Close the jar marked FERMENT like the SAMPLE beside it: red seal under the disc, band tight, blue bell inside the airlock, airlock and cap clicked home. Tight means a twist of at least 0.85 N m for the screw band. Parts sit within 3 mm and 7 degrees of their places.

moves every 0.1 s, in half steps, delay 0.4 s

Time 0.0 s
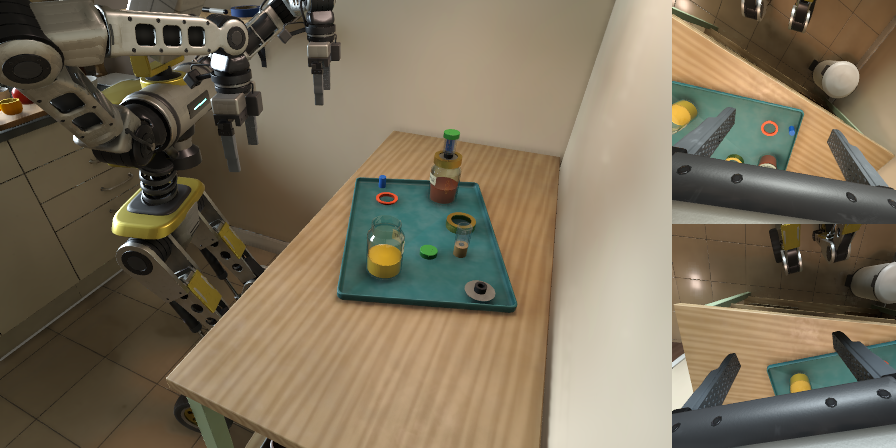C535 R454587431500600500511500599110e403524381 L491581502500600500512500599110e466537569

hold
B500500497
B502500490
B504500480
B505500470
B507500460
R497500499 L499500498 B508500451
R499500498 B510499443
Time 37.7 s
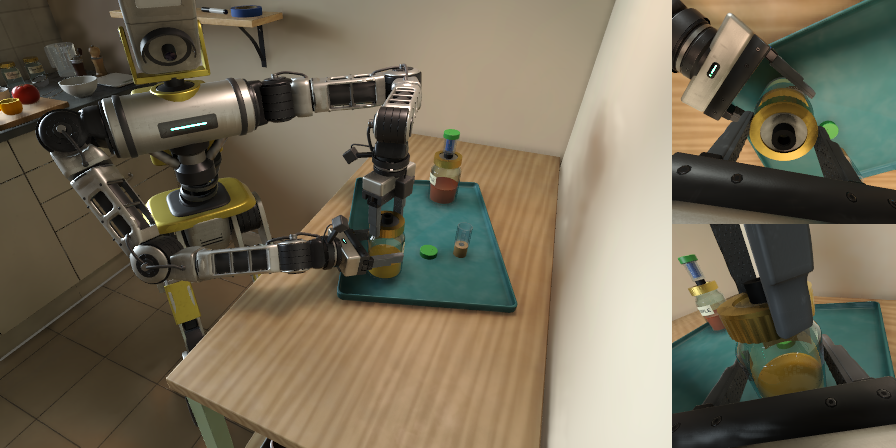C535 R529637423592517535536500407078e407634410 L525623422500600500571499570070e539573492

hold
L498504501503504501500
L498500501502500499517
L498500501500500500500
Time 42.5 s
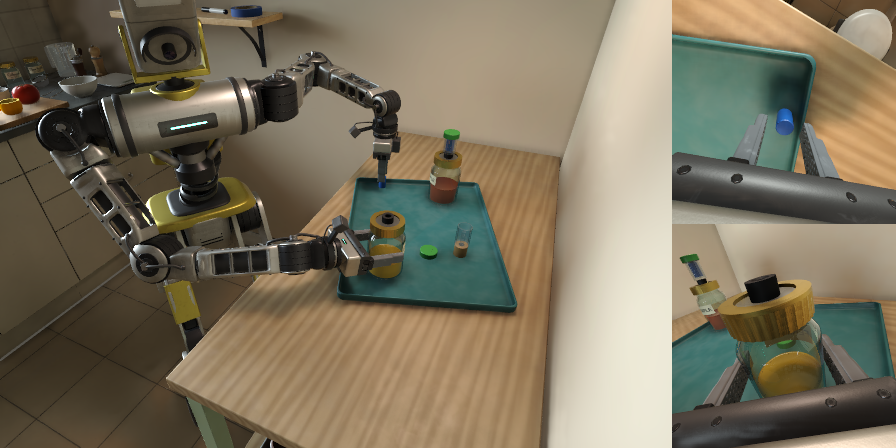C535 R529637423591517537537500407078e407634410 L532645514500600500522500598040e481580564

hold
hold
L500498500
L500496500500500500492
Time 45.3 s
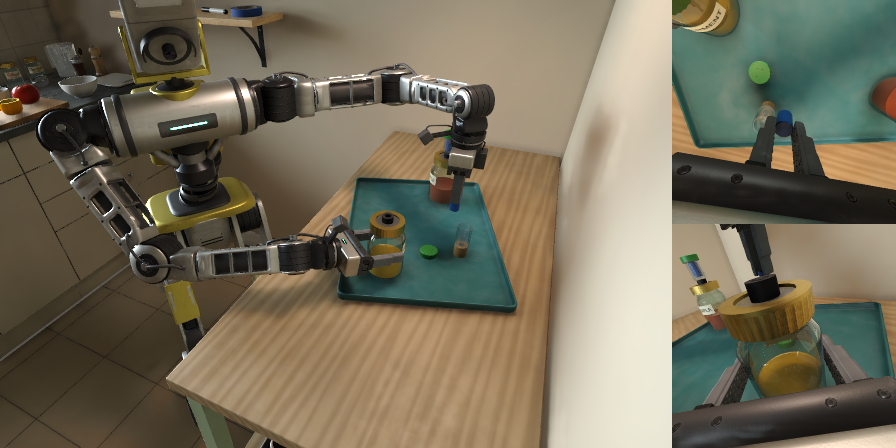C535 R529637423591517537537500407078e407633410 L567620441499600500539500592020e538576506

hold
L499502503
hold
L500504500
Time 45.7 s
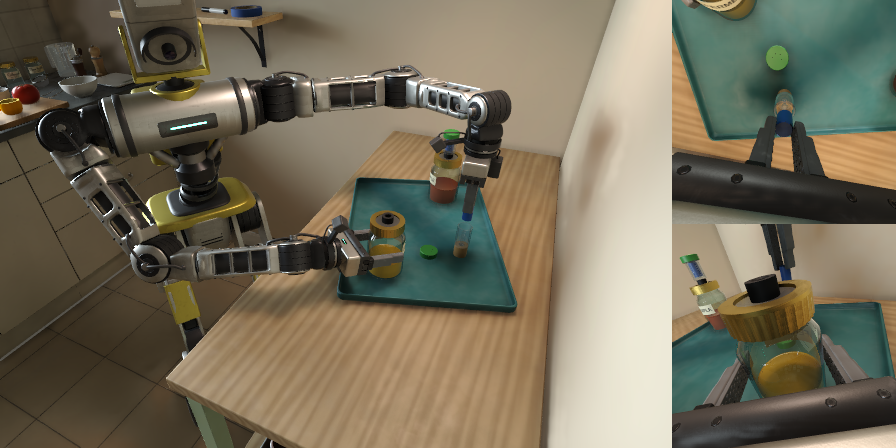C535 R529637423591517537537500407078e407634411 L570621434500600500540500591020e539575498

L498520501
L496536502
L498538501
L500530500
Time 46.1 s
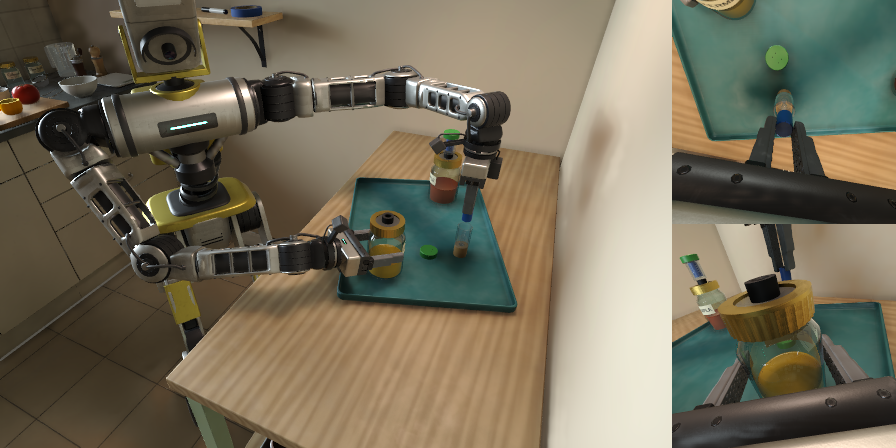C535 R529637423591517537537500407078e407634411 L570622434500600500540500592020e539576498

L500522500
L500516500
L500514500
L500512500
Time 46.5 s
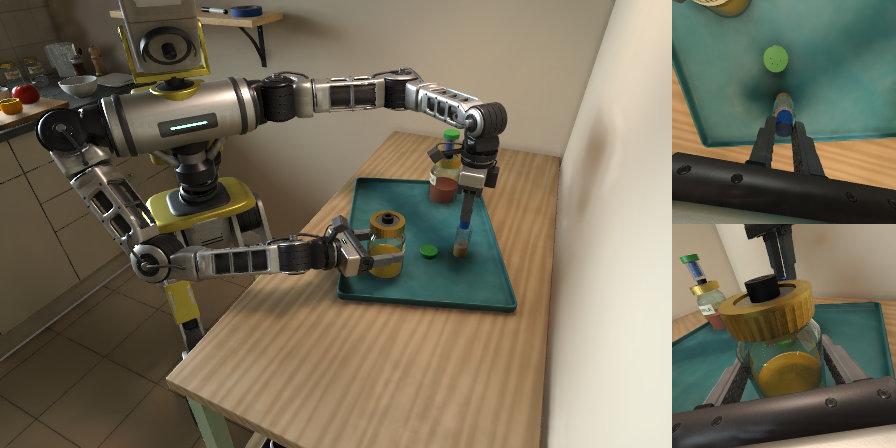C535 R529637423591517537537500407078e407634411 L570628434500600500540500592020e539577499

hold
L500502500
L500502500
hold
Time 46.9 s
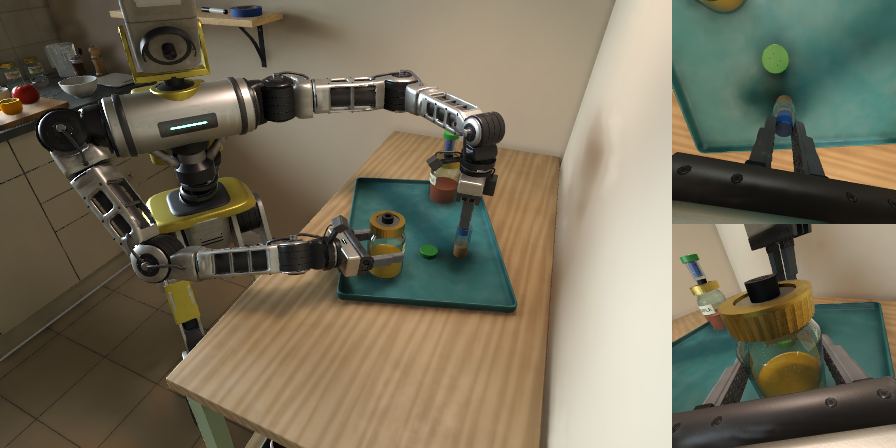C535 R529637423591517537537500407078e407634411 L570632434500600500540500592020e539578499

hold
L500500500500500500532
hold
hold
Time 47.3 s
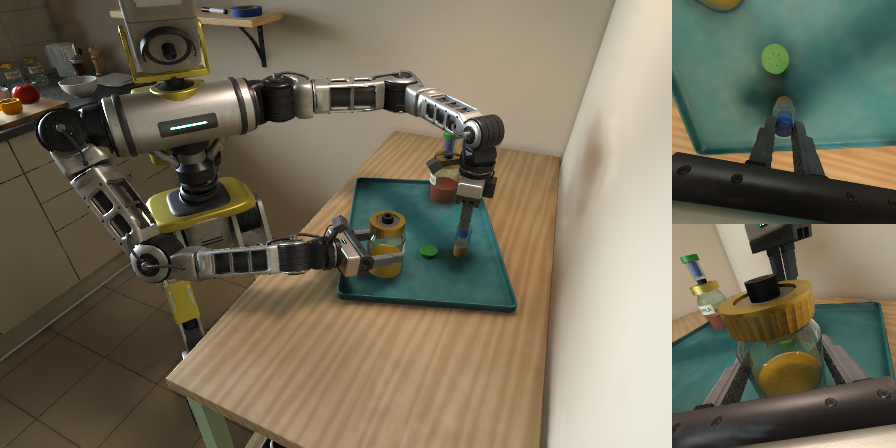C535 R529637423591517537537500407078e407634411 L570633434500600500540500592020e539578499

hold
L500502500
L500514500
L502526499
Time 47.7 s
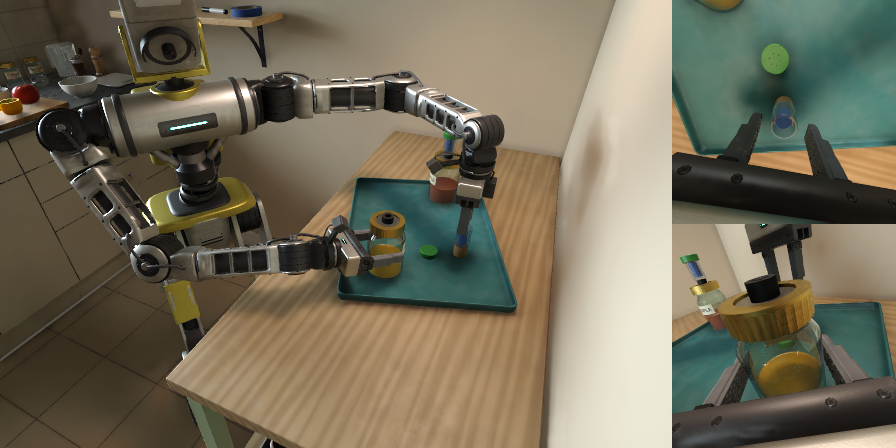C535 R529637423591517537537500407078e407634411 L570633434500600500540500592052e539578499

L502528499
L500524500
L498518501
L500510500
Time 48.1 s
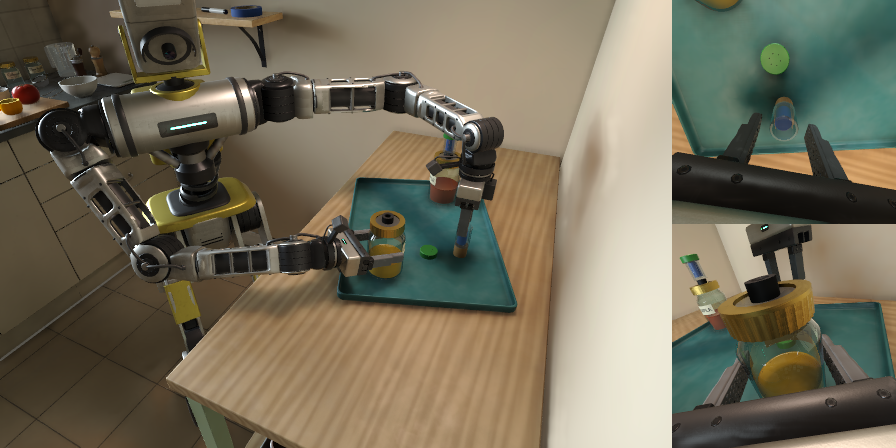C535 R529637423591517537537500407078e407634411 L570635434500600500540500592052e539579499

L500506500
hold
hold
L500500500500500500460
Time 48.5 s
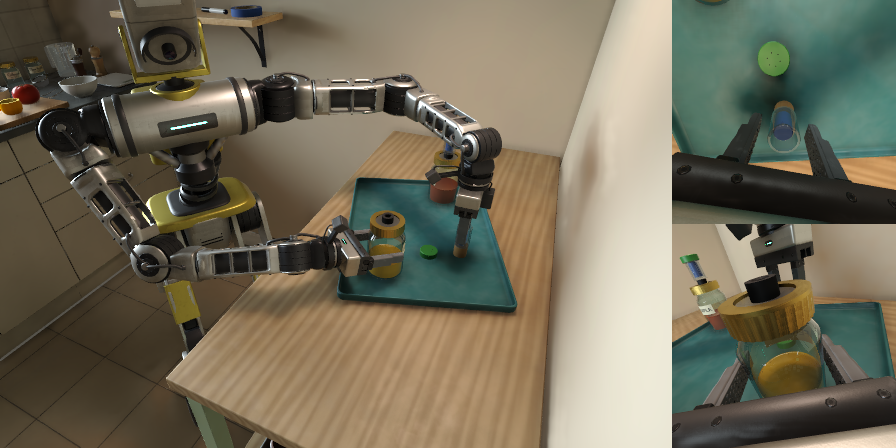C535 R529637423591517537537500407078e407634411 L570639434500600500540500592052e539580499

L500500500500500500460
L500500500500500500460
hold
L500498500
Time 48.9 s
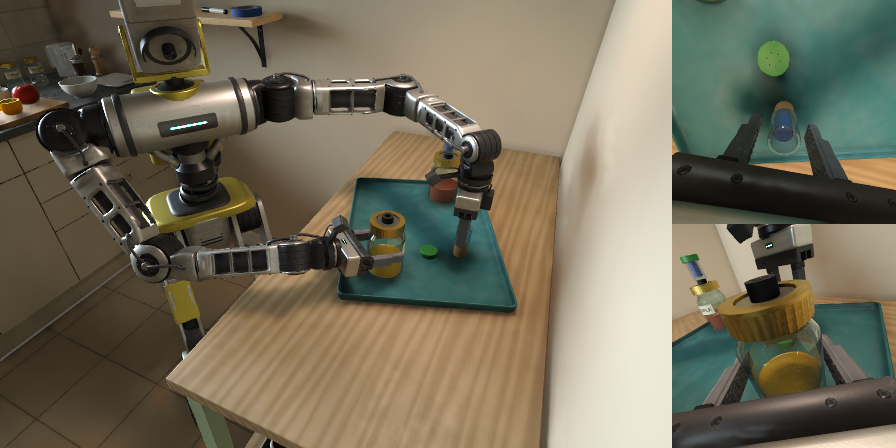C535 R529637423591517537537500407078e407634411 L570640434500600500540500592052e539580499

L500496500
L500490500
L500482500
L500474500
L500466500
L497458499
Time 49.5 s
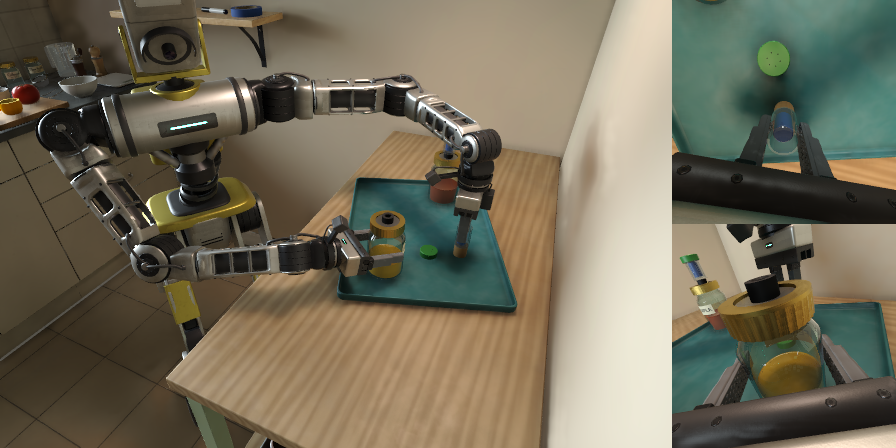C535 R529637423591517537537500407078e407634411 L570640434500600500540500592032e539580499

L485446496
L468434492
L451426488
L436420484
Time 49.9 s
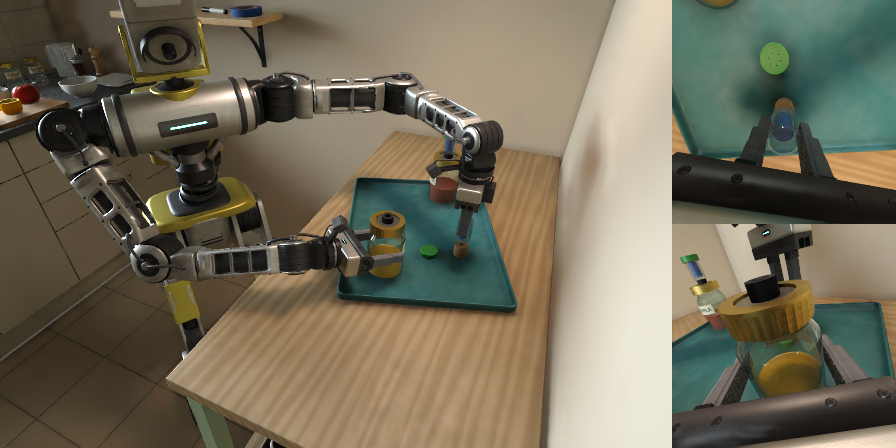C535 R529637423591517537537500407078e407634411 L570634434500600500540500591032e539579499

L426422480
L421426478
L416434478e500476476
L410442478e500474474
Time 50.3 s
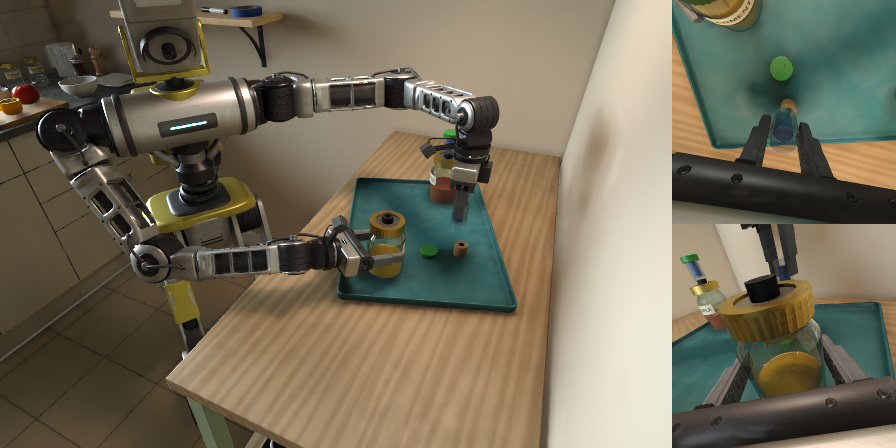C535 R529637423591517537537500407078e407634411 L564621432500600500540500592032e539576500

L405456476e499478468
L406472475
L423492479
L443510485
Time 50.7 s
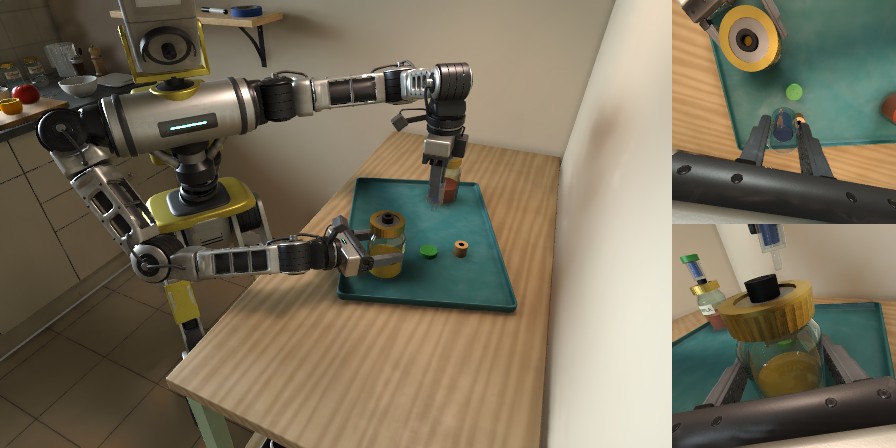C535 R529637423591517537538500407078e407634411 L547605428501600500540500592032e539572496

L471516493
L490512498
hold
hold
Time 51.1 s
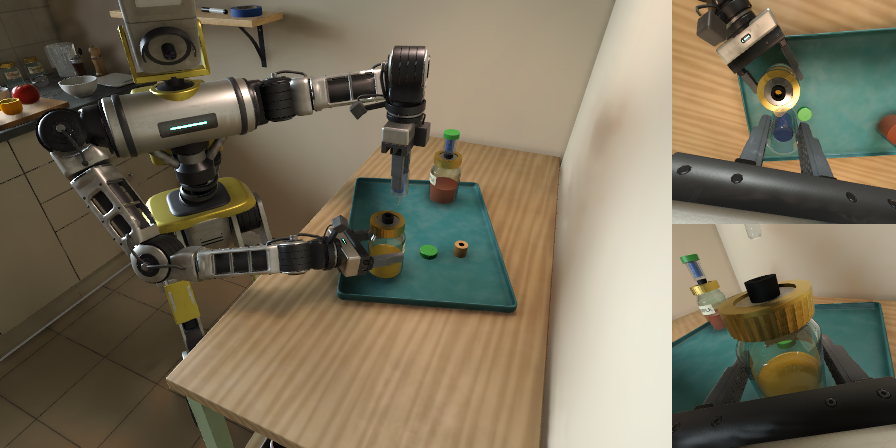C535 R529637423591517537537500407078e407634411 L529599423501600500540500591032e539569490

hold
L500510500
L501522502
L503524501
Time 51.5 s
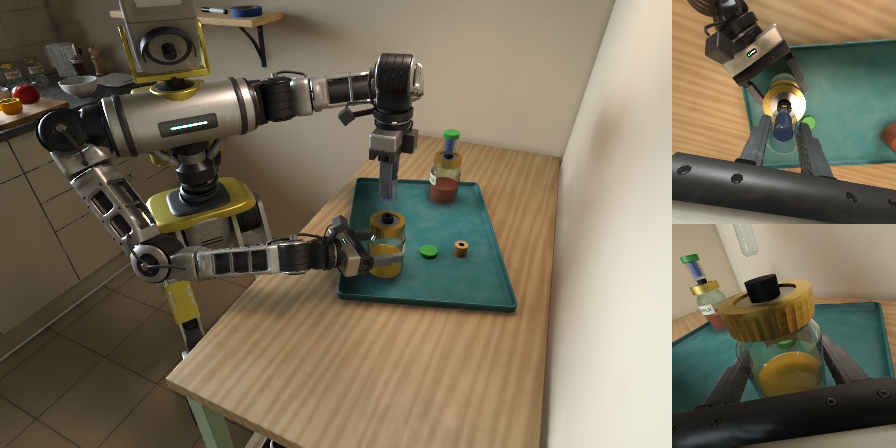C535 R529637423591517537537500407078e407634411 L525601422500600500540500592032e539569489

L502520499
L500520500
L498520501
L500518500
L500516500
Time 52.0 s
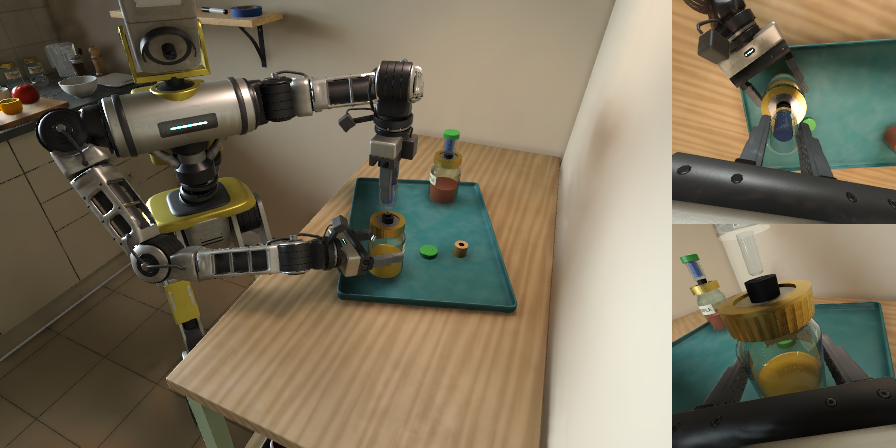C535 R529637423591517537537500407078e407634411 L525605422500600500540500592032e539571490

L500516500
L500514500
hold
hold
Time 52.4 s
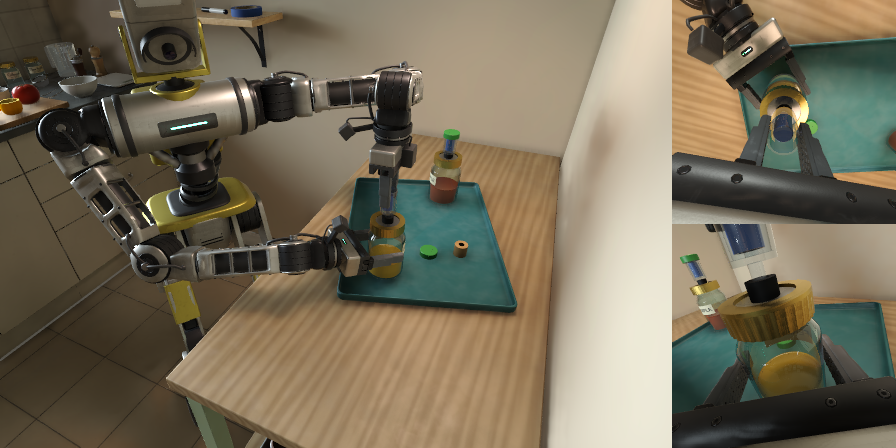C535 R529637423591517537537500407078e407634411 L525609422500600500540500591032e539572490

L500512500
L500518500
L500524500
L500528500
hold
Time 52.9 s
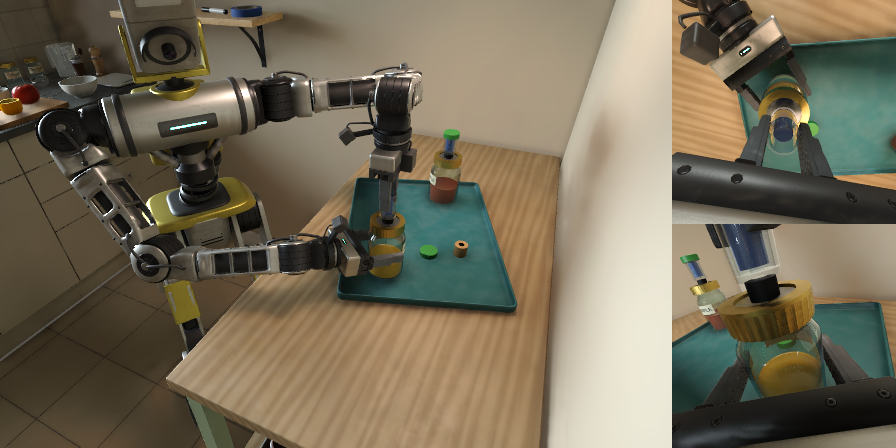C535 R529637423591517537537500407078e407634411 L525611422500600500540500592032e539573491

hold
hold
L500514500
L500504500501500502520
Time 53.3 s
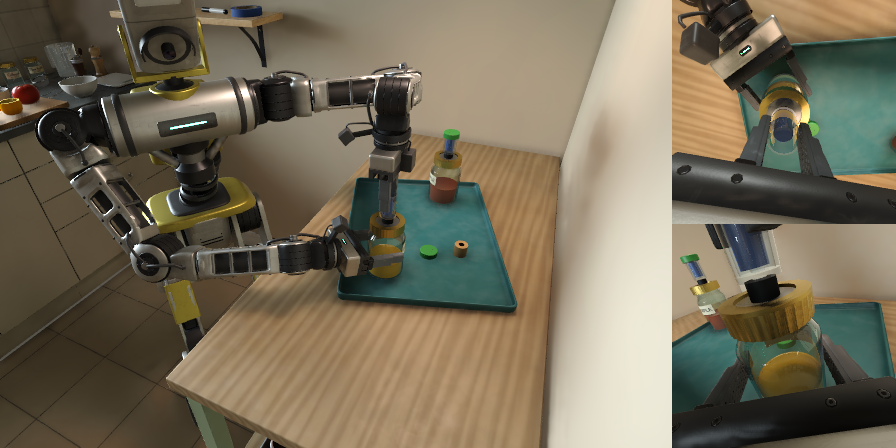C535 R529637423591516537537500407078e407634411 L525611422501600499540500592032e539573491

L500500500
hold
hold
L498498501
L500490500
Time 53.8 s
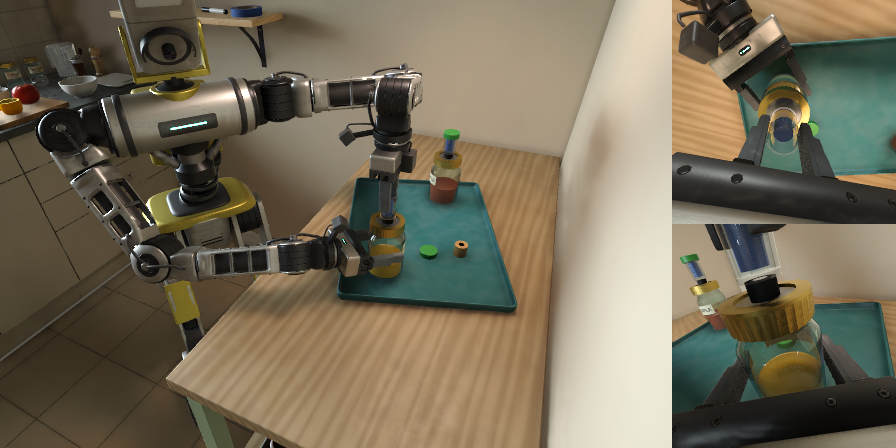C535 R529637423591517537537500407078e407634411 L525611422500600500540500592049e539573491

L500480500
L500464500
L502458499
L518470492
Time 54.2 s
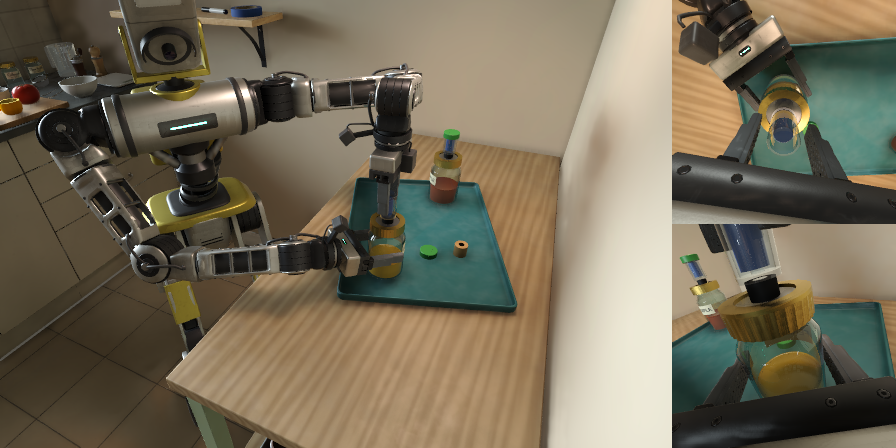C535 R529637423591517537537500407078e407634411 L525611422500600500540500592052e539573491

L538496488e499490492
L561528491
L574552499
L573572512
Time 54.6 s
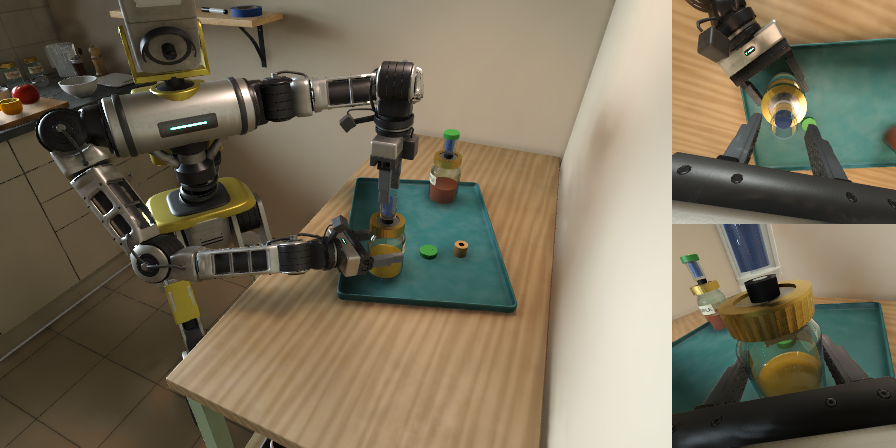C535 R529637423591517537537500407078e407634411 L526603422500600500540500592052e539571490

L565580524499500498504
L555586535
L542588543500500500504
L533586545
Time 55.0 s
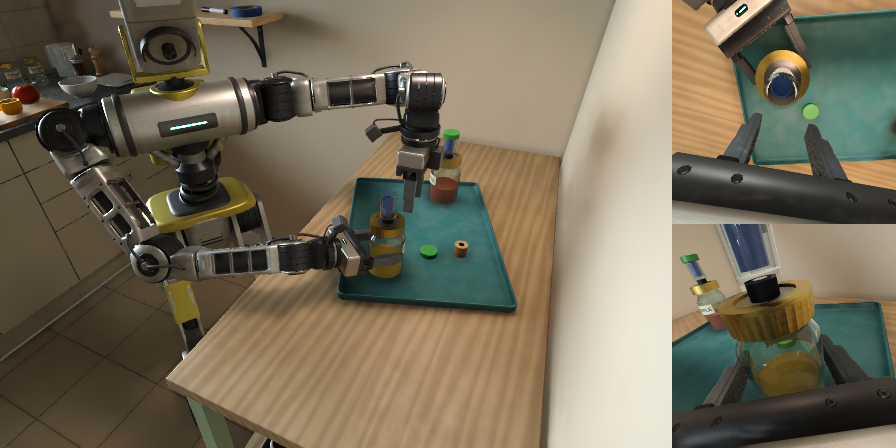C535 R529637423591517537537500407078e407634411 L539610421500600500540500592052e539572490

L525580542
L514564531
L506546519
L501524508
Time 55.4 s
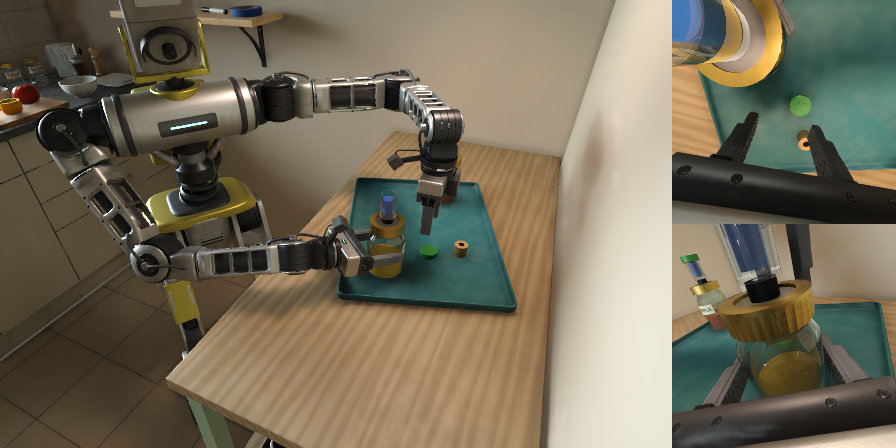C535 R529637423591517537538500407078e407634411 L549629428499600500540500592060e539577498

hold
hold
hold
L500514500
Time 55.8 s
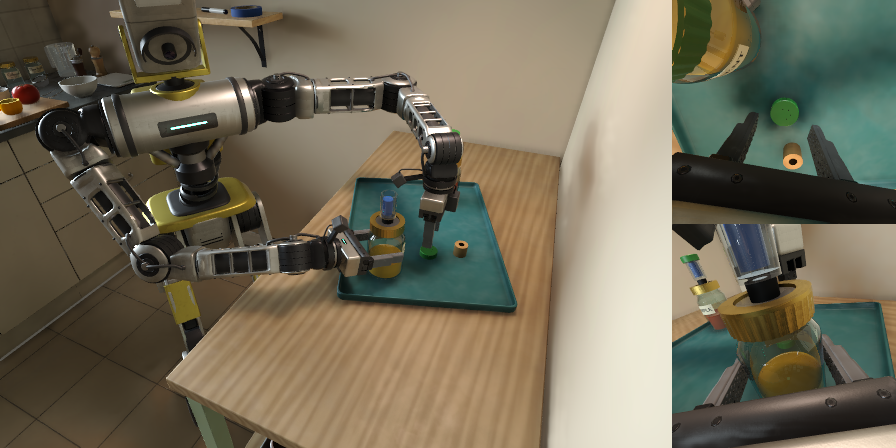C535 R529637423591517537538500407078e407634411 L552641434500600500540500592060e538580505

L499528498
L499536498
L500534500
L500528500
L500520500
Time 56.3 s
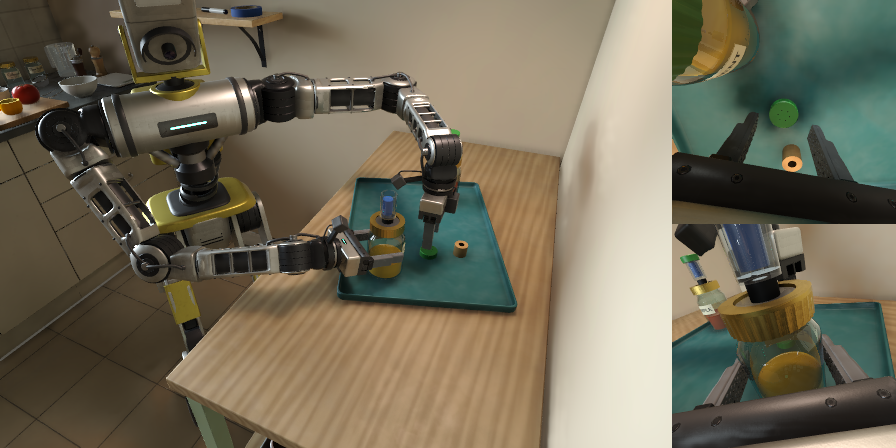C535 R529637423591517537538500407078e407634411 L552643434500600500540500592060e538581505

L500514500
L500510500
hold
L500502500
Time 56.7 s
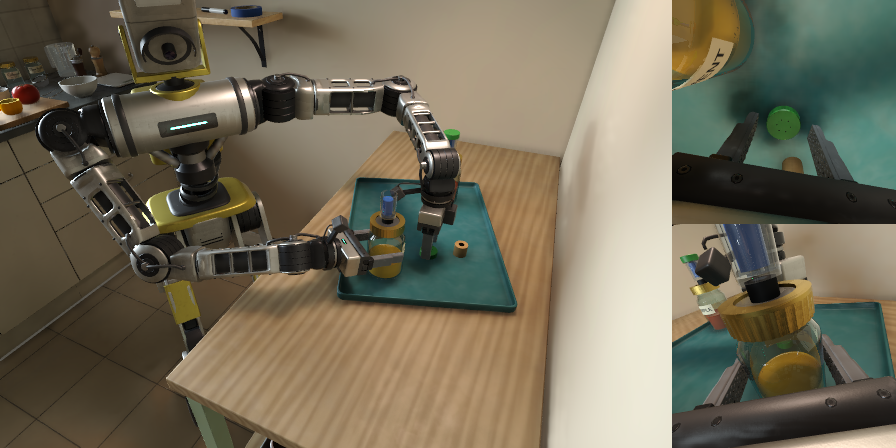C535 R529637423591517537538500407078e407634411 L552650434500600500540500592060e538582504

L500500500500500500460
L500500500500500500460
L500500500500500500460
L500500500500500500490
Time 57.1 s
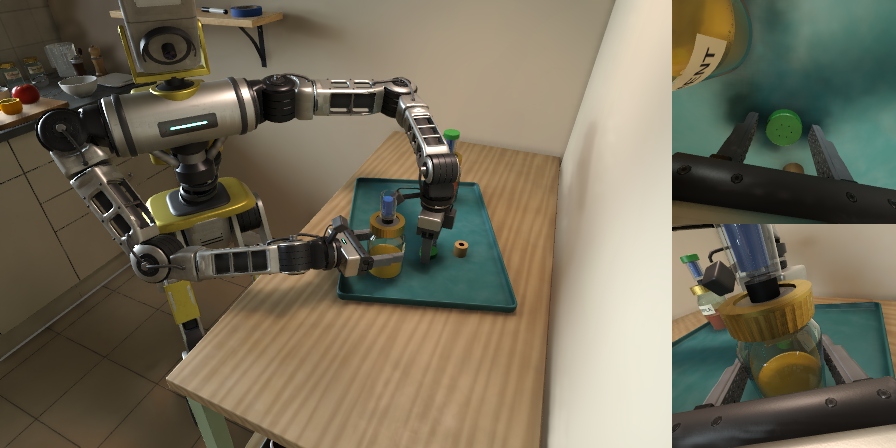C535 R529637423591517537538500407078e407634411 L552652434500600500540500592060e538583504

L500500500500500500490
L500496500500500500490
L500490500
L500478500
L500466500
L498448496
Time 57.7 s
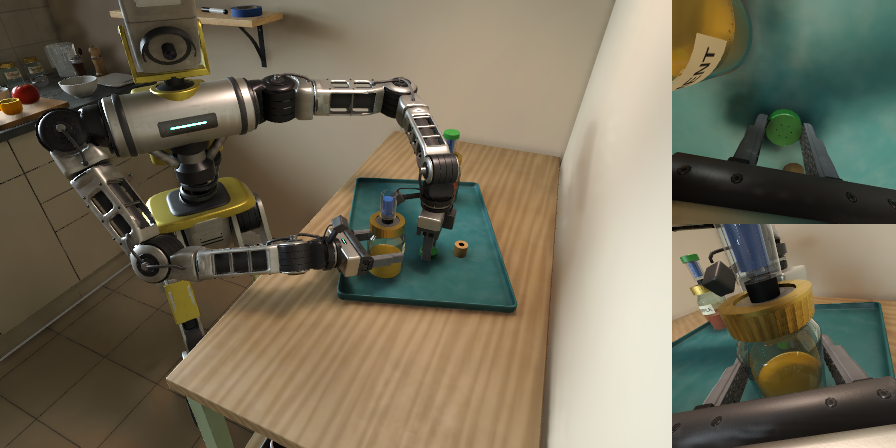C535 R529637423591517537538500407078e407634411 L552652434500600500540500592039e538583504

L497432493
L494418485e504480489
L490408476e506478478
L485404470e503476466
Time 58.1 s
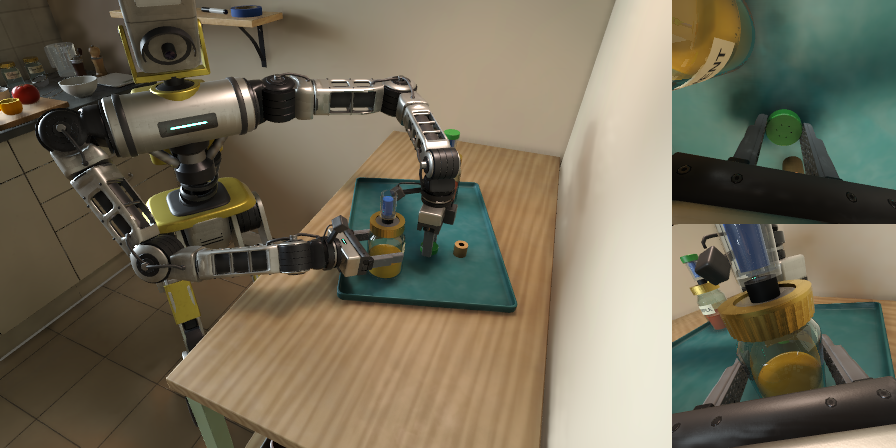C535 R529637423591517537538500407078e407634411 L552648434500600500540500592039e538582504

L481404467
L474406465
L468408466
L458414468
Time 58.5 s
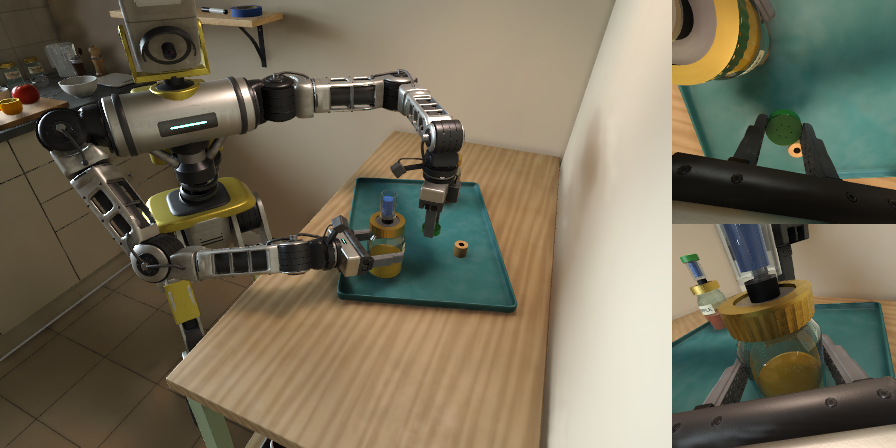C535 R529637423591517537538500407078e407634411 L551631431500600500540500592039e538578502

L445420474
L430436485
L422456497e496474486
L433484507e497476503
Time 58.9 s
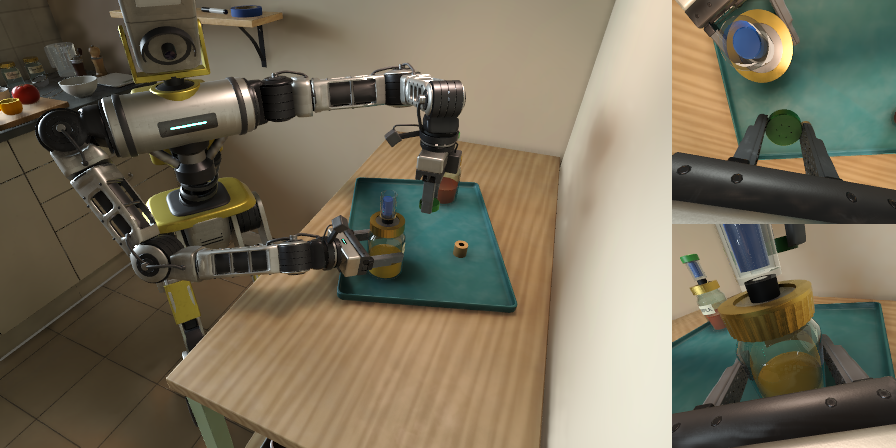C535 R529637423591517537538500407078e407634411 L546611424500600500540500592039e539573494

L453506512e499490513
L476516510
L493514503
hold
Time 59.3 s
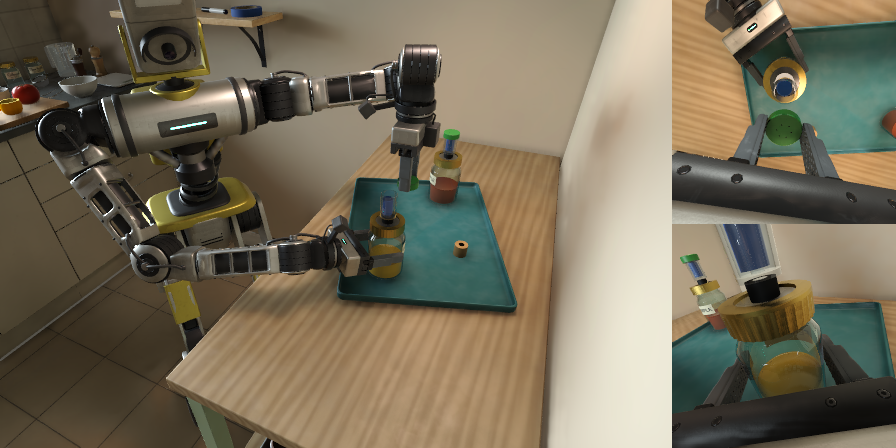C535 R529637423591517537538500407078e407634411 L532597420500600500540500592039e538568487

hold
hold
L500512500
L501522502
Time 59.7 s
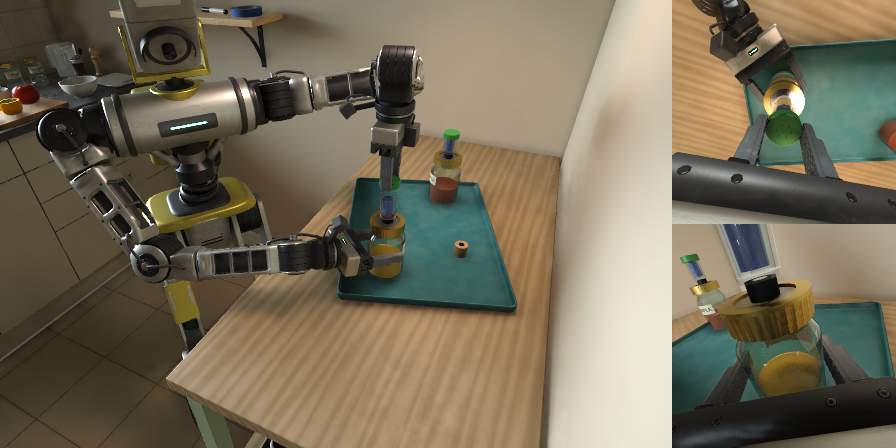C535 R529637423591517537537500407078e407634411 L525598422500600500540500592039e538567489

L501522502
L502516499
L500514500
L500512500
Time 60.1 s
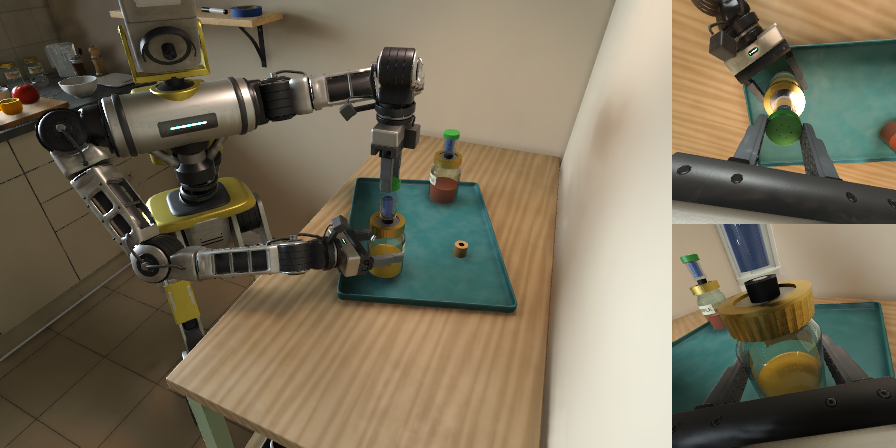C535 R529637423591517537537500407078e407634411 L525600422500600500540500592039e538567489

L500516500
L500520500
L500522500
L500530500
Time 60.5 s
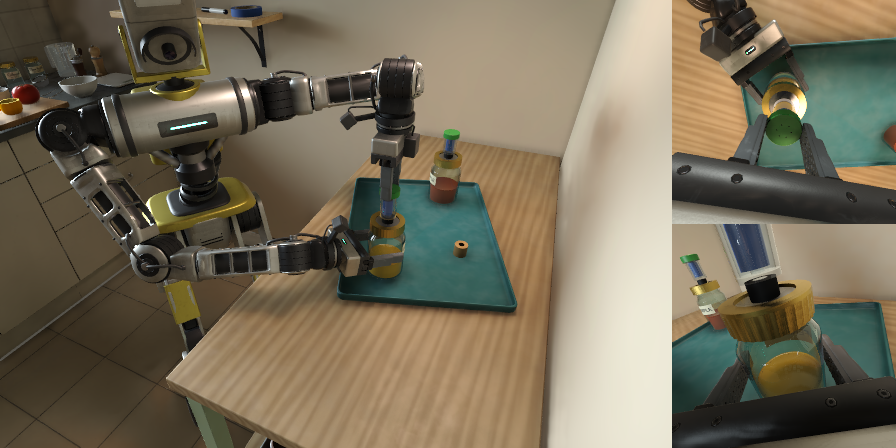C535 R529637423591517537538500407078e407634411 L525604422500600500540500592039e539569490

L500530500
hold
hold
L502516499
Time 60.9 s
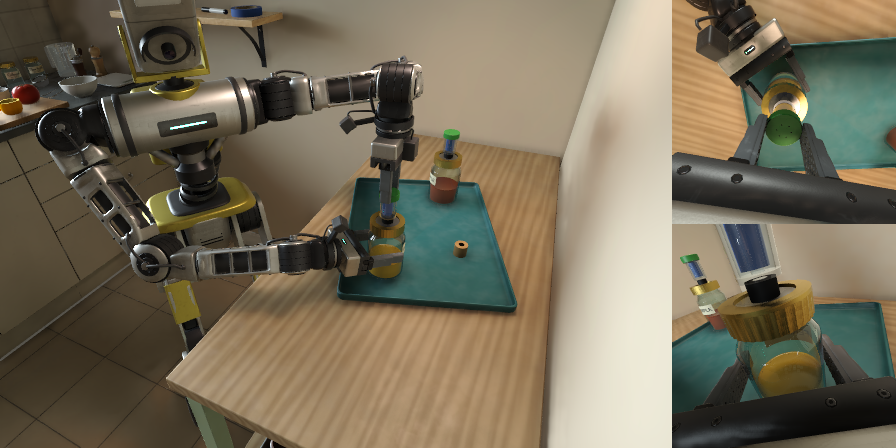C535 R529637423591517537537500407078e407634411 L525605422500600499540501592039e539569491

L502502499
L500498500
L500496500
hold
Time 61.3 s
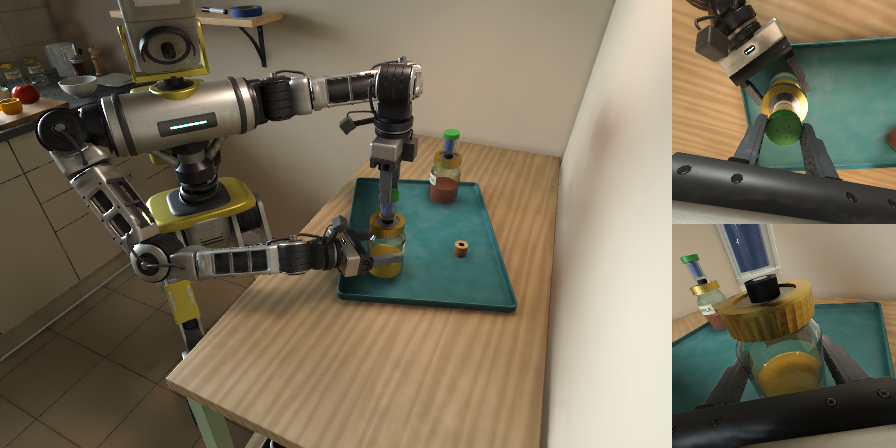C535 R529637423591516537537500407078e407634411 L525605422500600499540501592039e539569491

hold
R498500501500500500532 L500496500502500499523
hold
R500500500
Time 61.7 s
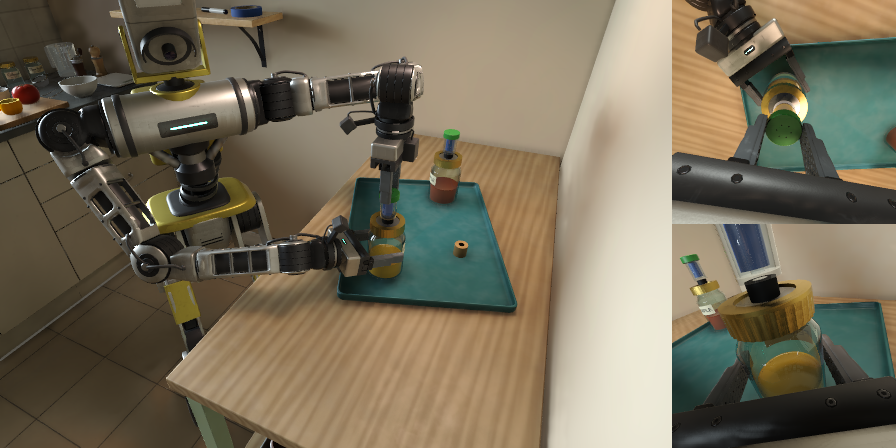C535 R529637423591517537537501407078e407634410 L525605422500600500540501592039e539570490

hold
R494498496 L501496502
R479496492 L498484501
R461494484 L494470507
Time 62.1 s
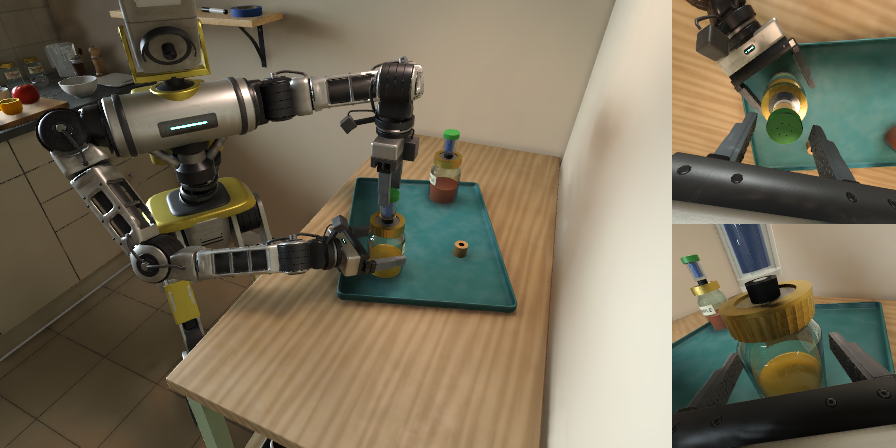C535 R529637423591517537538501407110e407634410 L525605422500600500540500592062e539569490

R442492477 L486458517
R432488473 L472450532
R429488472 L459448546
R439488476 L453456553
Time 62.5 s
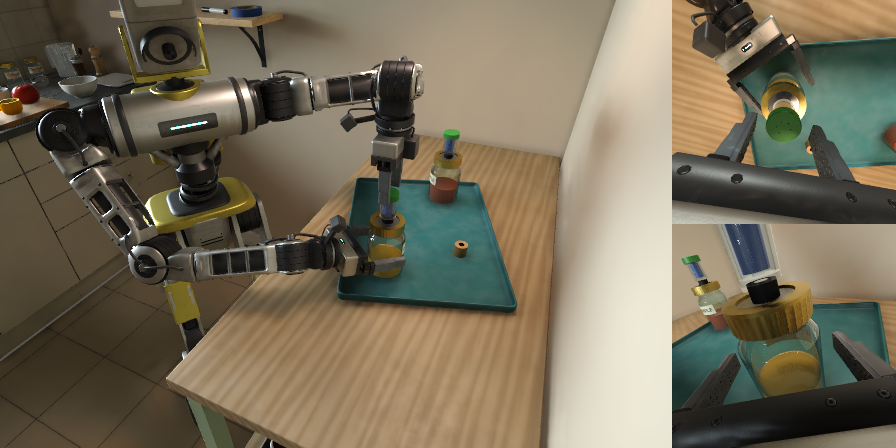C535 R527636423591517537537501407110e405635409 L525603422500600500540500592062e539569490

R456492484 L455470552e498488529
R476496491 L465490539
R491498495 L480512524
L491518510
